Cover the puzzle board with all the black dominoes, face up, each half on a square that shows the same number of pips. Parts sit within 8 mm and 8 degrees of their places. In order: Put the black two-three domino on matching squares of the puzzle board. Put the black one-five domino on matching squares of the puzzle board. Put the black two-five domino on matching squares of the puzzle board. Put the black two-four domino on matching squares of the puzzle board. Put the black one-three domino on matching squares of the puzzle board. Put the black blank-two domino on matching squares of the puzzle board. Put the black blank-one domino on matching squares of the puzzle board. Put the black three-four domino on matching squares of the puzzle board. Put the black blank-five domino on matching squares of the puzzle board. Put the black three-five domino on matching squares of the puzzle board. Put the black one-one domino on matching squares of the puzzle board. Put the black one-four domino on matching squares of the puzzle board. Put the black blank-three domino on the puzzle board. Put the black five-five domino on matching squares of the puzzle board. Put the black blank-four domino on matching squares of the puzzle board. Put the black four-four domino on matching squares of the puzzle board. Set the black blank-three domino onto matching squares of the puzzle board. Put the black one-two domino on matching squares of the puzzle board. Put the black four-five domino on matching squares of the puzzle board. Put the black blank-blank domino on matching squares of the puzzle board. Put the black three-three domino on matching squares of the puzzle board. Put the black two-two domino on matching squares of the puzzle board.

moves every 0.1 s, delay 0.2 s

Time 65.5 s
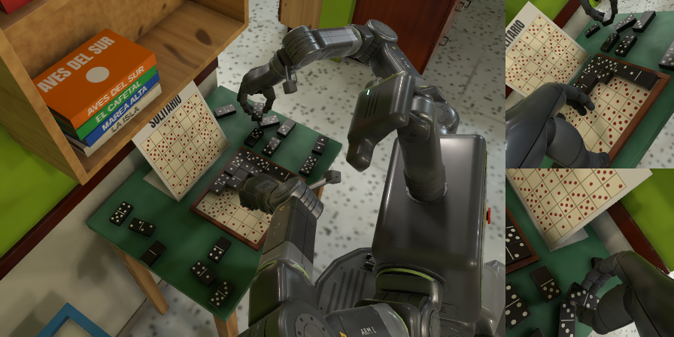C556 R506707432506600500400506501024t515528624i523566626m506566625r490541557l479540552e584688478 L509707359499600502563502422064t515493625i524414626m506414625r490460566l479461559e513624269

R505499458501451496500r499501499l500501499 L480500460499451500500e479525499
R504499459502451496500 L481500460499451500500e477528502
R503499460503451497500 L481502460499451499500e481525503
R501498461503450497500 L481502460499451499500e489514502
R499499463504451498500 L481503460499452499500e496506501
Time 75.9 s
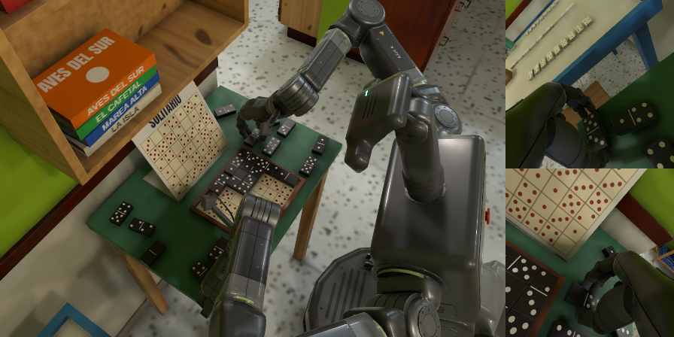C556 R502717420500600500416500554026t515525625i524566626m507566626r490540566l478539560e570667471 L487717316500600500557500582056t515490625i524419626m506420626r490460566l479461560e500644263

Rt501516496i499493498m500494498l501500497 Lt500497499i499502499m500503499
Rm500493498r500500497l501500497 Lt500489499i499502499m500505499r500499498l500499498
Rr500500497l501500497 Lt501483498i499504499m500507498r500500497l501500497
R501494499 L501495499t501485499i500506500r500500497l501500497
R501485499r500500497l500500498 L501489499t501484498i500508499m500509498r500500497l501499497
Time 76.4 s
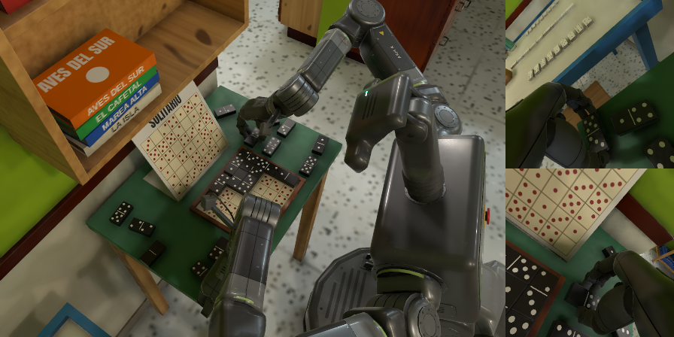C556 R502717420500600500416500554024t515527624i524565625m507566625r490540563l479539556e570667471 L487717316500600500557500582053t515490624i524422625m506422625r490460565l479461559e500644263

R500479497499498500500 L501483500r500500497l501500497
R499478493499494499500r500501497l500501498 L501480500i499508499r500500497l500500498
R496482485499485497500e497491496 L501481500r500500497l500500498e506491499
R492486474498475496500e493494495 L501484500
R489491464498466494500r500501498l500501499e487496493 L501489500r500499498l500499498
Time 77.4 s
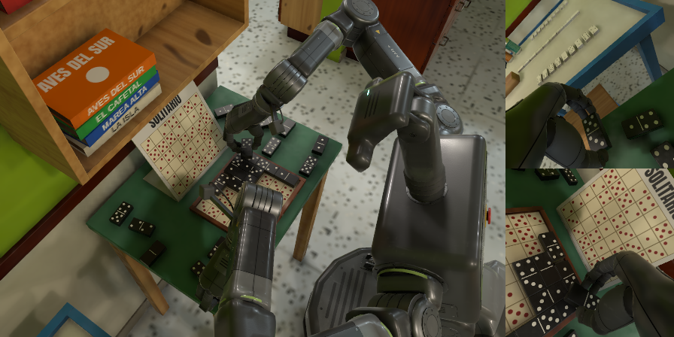C556 R497707401512599501401512494023t515527624i524565625m506565625r490541556l479541551e562663466 L487707316500600500557500582051t515489624i524422625m507423625r491459558l479459552e504640261

R489500456504459494500e461501466 Lr500498499
R490501458504462495500
R493501467503470497500
R496501478502479498500
R498500489502488499500
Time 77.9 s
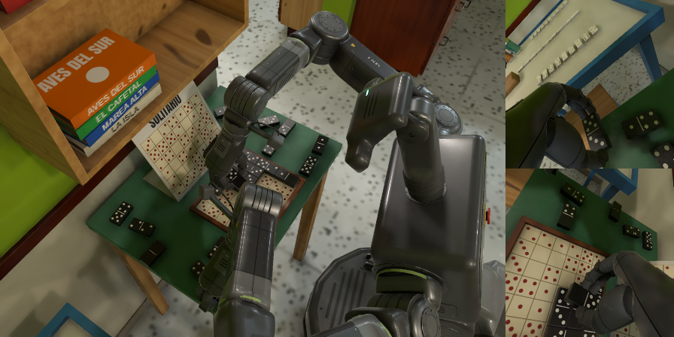C556 R491707379518597519432526431023t515527624i524565625m506565625r490543556l478542551e542664451 L487707316500600500557500582051t515489624i524422625m507423625r490457556l478459551e504640261

hold
hold
R501499501499500501500
hold
hold
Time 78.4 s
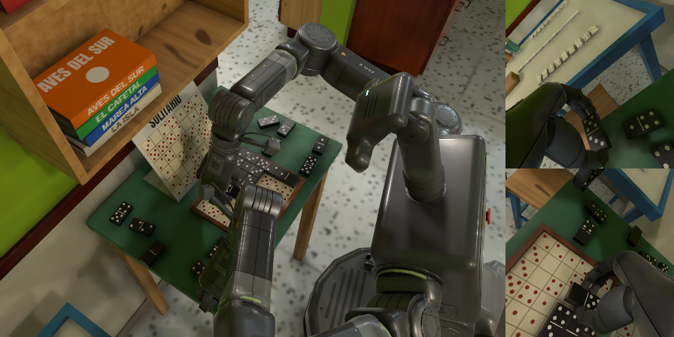C556 R490708373516596525449529419023t515527624i524565625m506565625r490543556l478542551e537666444 L487707316500600500557500582051t515489624i524422625m507423625r490457556l478459551e504640261

hold
hold
hold
R502498501 L501498501
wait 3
R501505500501501500500
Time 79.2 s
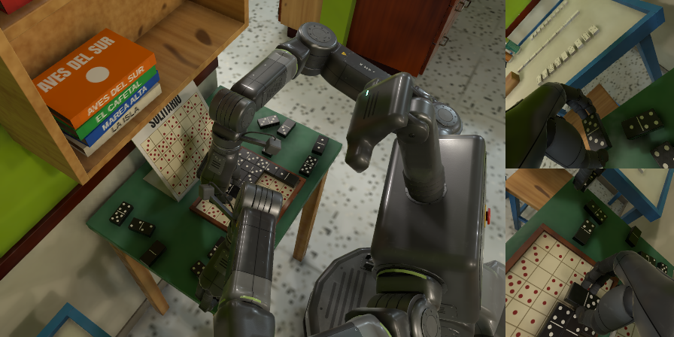C556 R490707373515596524449528419023t515527624i524565625m506565625r490543556l478542551e537666445 L487707316500600500557500582051t515489624i524422625m507423625r490457556l478459551e504640261

R502511501501501499500
R502513501
R501510501
R501506501
R501503502
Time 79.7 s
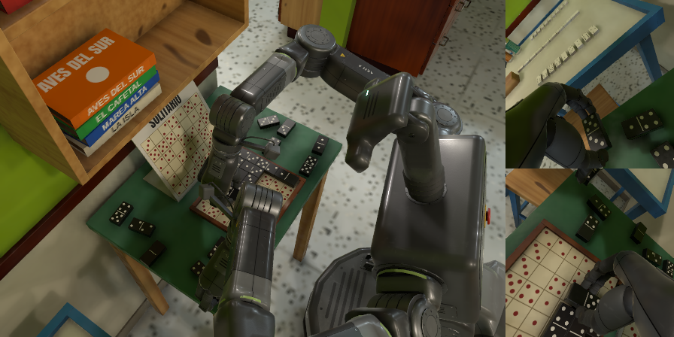C556 R490712373516596525448530420023t515527624i524565625m506565625r490543556l478542551e537668445 L487707316500600500557500582051t515489624i524422625m507423625r490457556l478459551e504640261

R500501502
R500501502
hold
Rt502515496
hold
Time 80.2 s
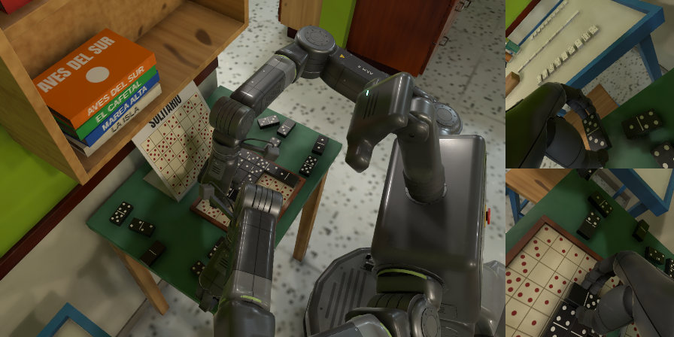C556 R490714374516596525448530420023t515527624i524565625m506565625r490543556l478542551e537669445 L487707316500600500557500582051t515489624i524422625m507423625r490457556l478459551e504640261

hold
Rt501507499i499496499m500497499
R501498501t499500500i500499500m500499500
R502497501t500499500i500501500m500501500
R502496501t500499500i500502500m500502500
R502492501t500498500i500502500m500502500
R502488502t500497500i500503500m500503500 L502498501
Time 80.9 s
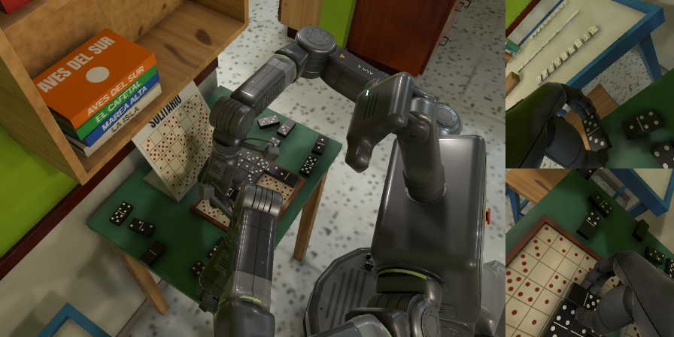C556 R490713374516596525448530420027t515525625i524567626m507567626r490543556l478542551e537669445 L487707316500600500557500582051t515489624i524422625m507423625r490457556l478459551e504640261

R507486504499495501500t500496500i500505500m500505500r500499504l500499503 L504498506499503500500
R514486509498489501500e509497511 L507499513499508500500
R528489518496478502500t500499500r500498507l501498506e518504523 L512499526499517501500
R540492527495468502500l500499503 L516498538499524502500
R550496534493460501500r500501503l500500503 L521498548498530503500
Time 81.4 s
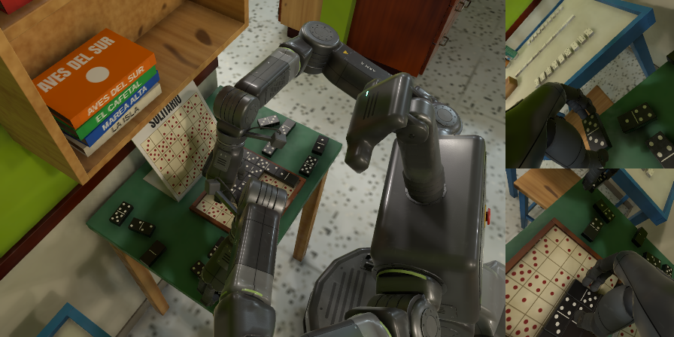C556 R493708376513596524457528414036t515521624i524572626m507572626r490542559l478541554e539667448 L488707319500600499563500577051t515489624i524422625m507423625r490457556l478459551e503639263

R554497538492455500500r500500502l500500502 L523499553498533503500e496489543
R557499540492452499500r500500502 L524499555499535503500e498491543
R557500540492452497500r500499502 L524498554499535503500e499493539
R556501538493452495500l501500501 L524499553500535504500e499497536
R554502538493452494500 L523500553501536504500e500500533
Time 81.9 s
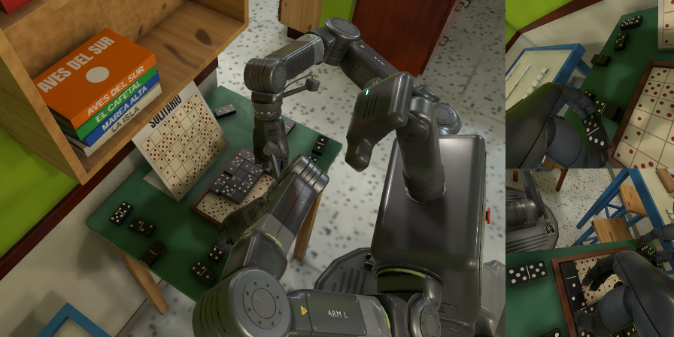C556 R518707395495599515527515405036t515521624i524572626m507573626r490541565l478540558e555677465 L499707345494600498594506532051t516489624i524422625m507423625r490457556l478459551e501634282

R550504535494456494500 L523500553501536504500e499502529
R545506532496461494500l500499501e521507510 L523499553502535503500e499505527
R533506522498471495500e515499507 L521499549502532503500e498507522
R521505514499481496500e509498504 L518500542502529503500e497508517
R510503506500491497500e503499501 L513500531502521502500
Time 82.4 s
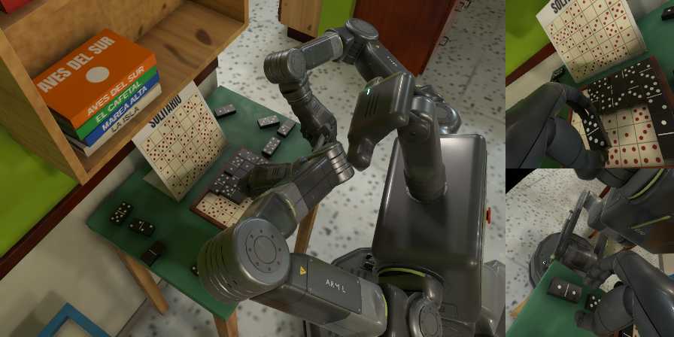C556 R543709412497600501586503448036t515521624i524572626m507573626r490540566l479539559e569683473 L510707372488599503595513472051t516489624i524422625m507423625r490457556l478459551e501633300

R503500501 L508499519502513501500
hold
L501499502501502500500
L500499499
hold
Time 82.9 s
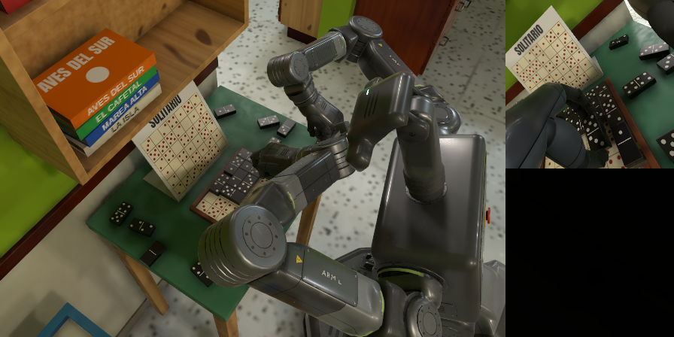C556 R547710415500600500591500459036t515521624i524572626m507573626r490540566l478539560e572682474 L515707384487599508584516447051t516489624i524422625m507423625r490457556l478459551e500636306

L500498499501500500500
hold
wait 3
R500499498 L500499498
L500499497
hold
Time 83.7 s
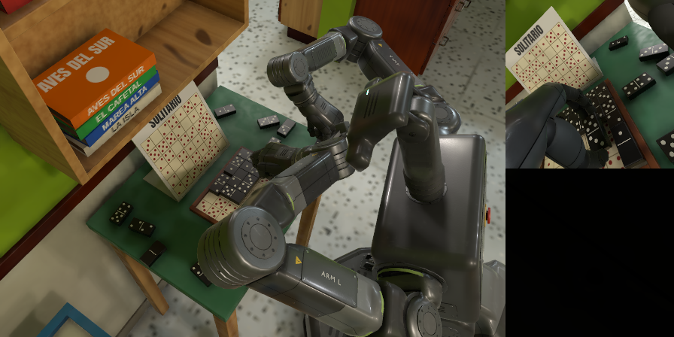C556 R547710415501600500591500459036t515521624i524572626m507573626r490540566l478539560e572682474 L514707385487599509583516447051t516489624i524422625m507423625r490457556l478459551e500636305

R501499498
hold
hold
R500482499
R500465499
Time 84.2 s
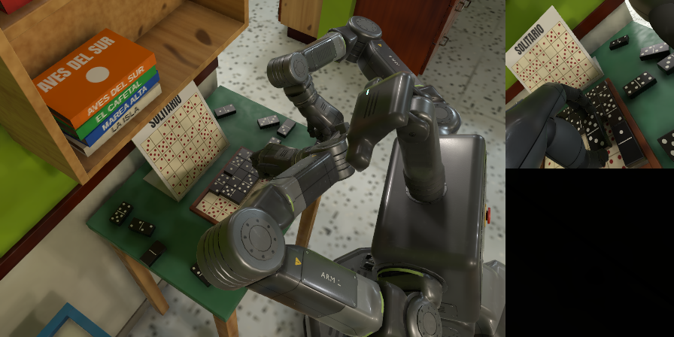C556 R547710414501600500591500459036t515521624i524572626m507573626r490540566l478539560e572682474 L514707384487599509583516447051t516489624i524422625m507423625r490457556l478459551e500636305

R501455499500500501500e495476497
R501458499e499470497
R501473499e501477498
Lt500485499i500507499m499509498
hold
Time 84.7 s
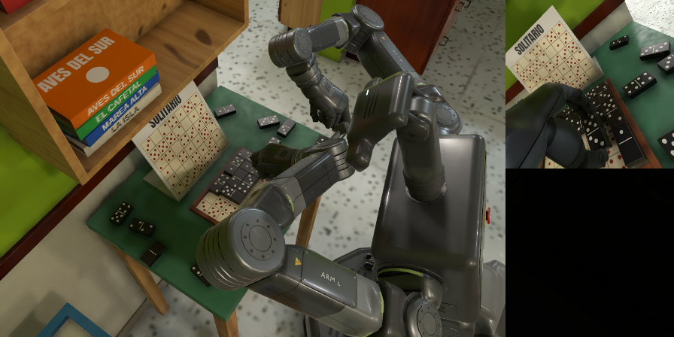C556 R547694414500600500591500459036t515521624i524572626m507573626r490540566l478539560e570674473 L514707384487599509583516447051t516489624i524422625m507423625r490457556l478459551e500636305

hold
hold
R500499499 L500499499
R500500499 L500500499
Re503496499 Le501496502
Re505492499 Le502492503
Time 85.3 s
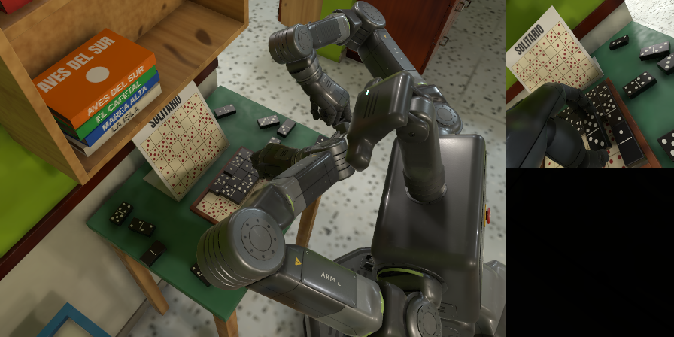C556 R547693414500600500591500459036t515521624i524572626m507573626r490540566l478539560e570671473 L514707384487599509583516447051t515489624i524423625m506423625r490457556l478459551e500636305

Re507489498 L501499499500500500500e503490504
Re507491498 Le502492504
Re508488497 Le503490504
Re508486497 Le504489505
R500500499e509484496 Le504488505
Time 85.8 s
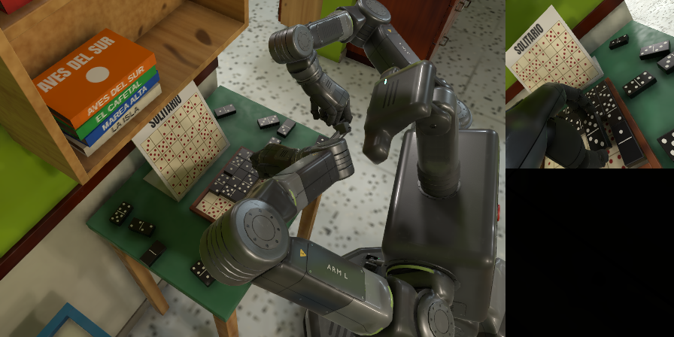C556 R547693414500600500591500459036t515521624i524572626m507573626r490540566l478539560e573667472 L514708384487599509583516447051t515489624i524423625m506423625r490457556l478459551e501632306

Re509483496 Le505488505
Re509482495 Le505487505
Re508483495 L501500499e505489506
R501499499e508482495 L501499499e505489505
Re507483495 Le505490505
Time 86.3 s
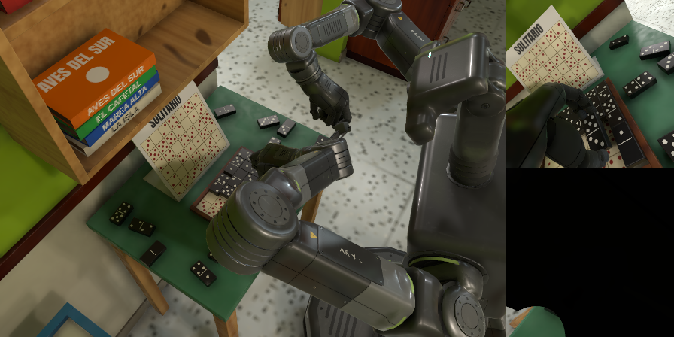C556 R546693414500600500591500459036t515521624i524572626m507573626r490540566l478539560e578659470 L514708384487599509584515447051t515489624i524423625m506423625r490457556l478459551e504625309

Re506484495 Le505491504
Re505485496 L500498499e505492504
R500498499e504487496 Le504493503
Re503489496 Le504494502
Re503491497 Le503495502
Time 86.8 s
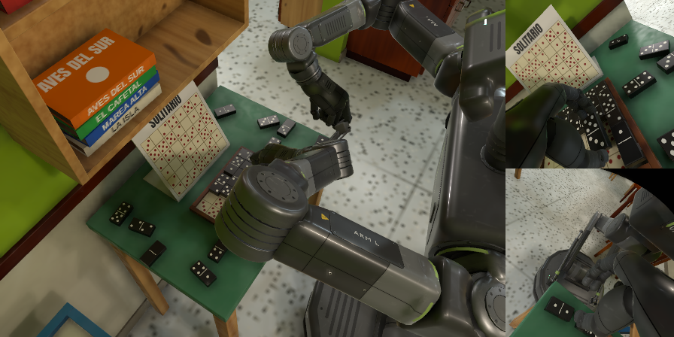C556 R547693414500600500591500459036t515521624i524572626m507573626r490540566l478539560e581650468 L514708384487599509583515447051t515489624i524423625m506423625r490457556l478459551e506620311

R501498498 L501498499
Re501495499 Le502497501
R501498499
hold
hold
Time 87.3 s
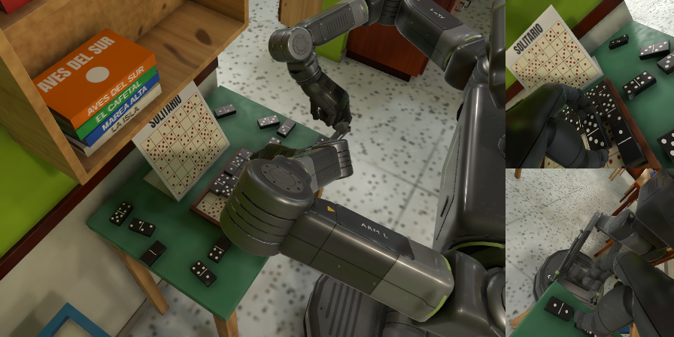C556 R546693414500600500591500459036t515521624i524572626m507573626r490540566l478539560e582646466 L514708384487599509584515447051t515489624i524423625m506423625r490457556l478459551e508618312

hold
R490508502 L499503499500501501500e495511496
R480519505 L499510500e492523496
R474527507500499500500 L499513500499501500500e492525496
R476524507 L499509501500501500500e495518497
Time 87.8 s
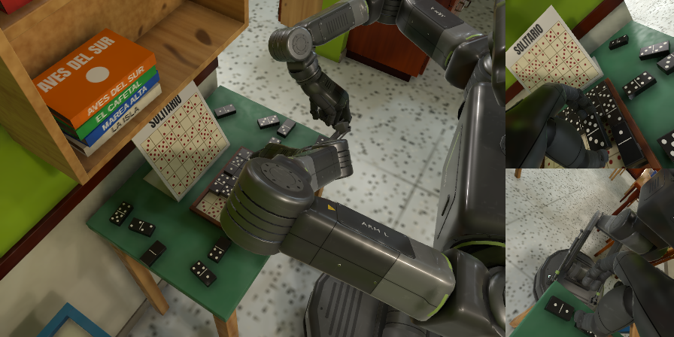C556 R545694415500600500591500459036t515521624i524572626m507573626r490540566l478539560e582646466 L514708384487599509583516447051t515489624i524423625m506423625r490457556l478459551e507619312

R485515505 L500505501e496515497
L501503501e497514498
L501501501e497512497
Le498510497
hold
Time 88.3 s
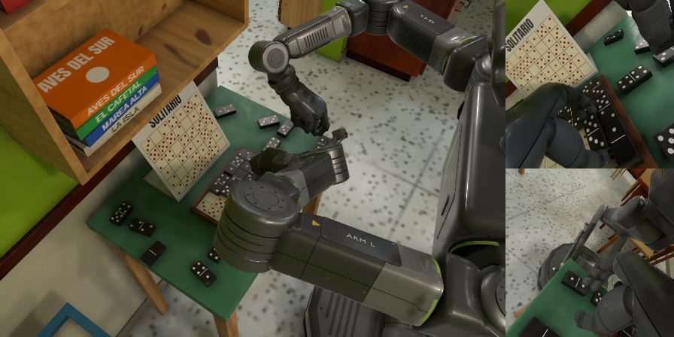C556 R536704418500600500591499459036t515521624i524572626m507573626r490540566l478539560e576650462 L514713385487599508582515446051t515489624i524423625m506423625r490457556l478459551e504629310

hold
R511504495 Lt501488499i500505499m500507498e499505498
R521509491 Lt500496500i500502500m500502500e498509496
R528514489 Lt500501500i500499500m500499500e497510495
R526514490 L501497499t500501500i500498500m500498500e498508496
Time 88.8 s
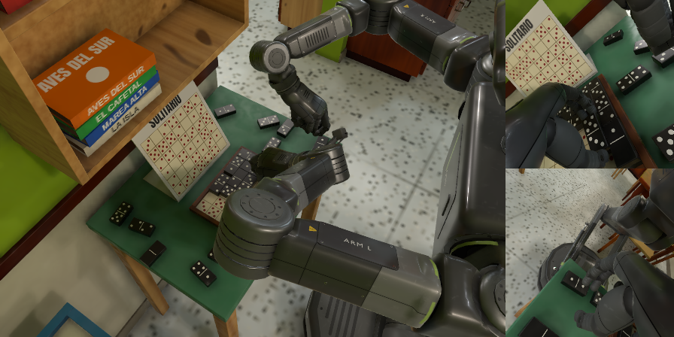C556 R537705417500600500591500459036t515521624i524572626m507573626r490540566l478539560e577650463 L514713385487599508582516446052t515489624i524423625m506423625r490457556l478459551e504632309

R517509494 L501493499t500501500i500498500m500498500e498502495
R506502497 L499487498t500502500i500498500m500498500
L496486493t500505500i500493500m500493500r500501501l500501501
L492486486499501499500t500502500r500501502l500501504
L483489473499502498500r500502506l500501503
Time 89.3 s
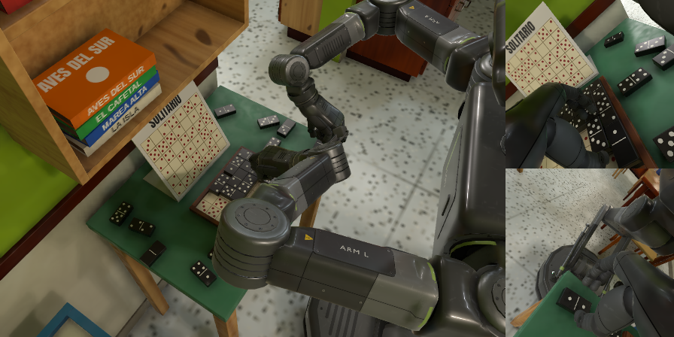C556 R547710414500600500591500459036t515521624i524572626m507573626r490540566l478539560e582653465 L514711385487599508582516446056t515492624i524420625m506420625r490457556l478459551e503634306

L475492461498503497500t500498500r500501504l501501506e495487448
L469496451498504497500r500501507e499487439
L465498446498504497500t500499500i499500500r500501505l501501504e504488433
L464499444498504497500r500501503e509491431
L464500444497504497500r500500501e514491435
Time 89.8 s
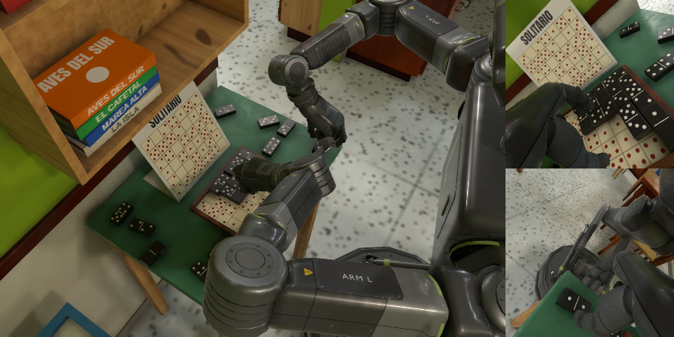C556 R547710414500600500591500459036t515521624i524572626m507573626r490540566l478539560e582653465 L504707371491599506581511442064t515493624i524414625m506414625r490459562l479461558e501628286

L464500444497504496500r500500501e518503435
L464501445497504497500e521515437
L467505449498504497500e521516448
L471506455498504498500e520514459
L480506467498503498500e513510477
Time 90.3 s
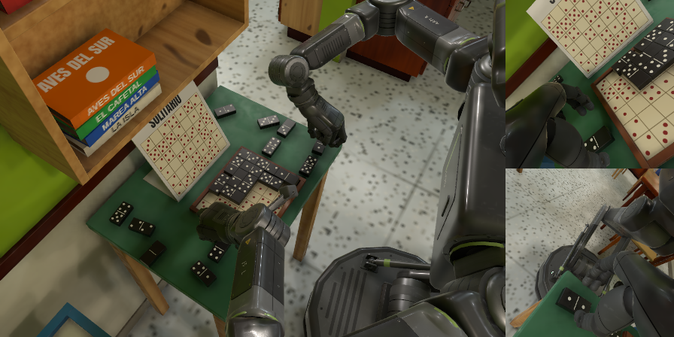C556 R547710414500600500591500459036t515521624i524572626m507573626r490540566l478539560e582653466 L486708342497600503577504436064t515493624i523414625m506414625r490460566l479461559e509628252

L488505480
L494502491499501500500
hold
hold
hold
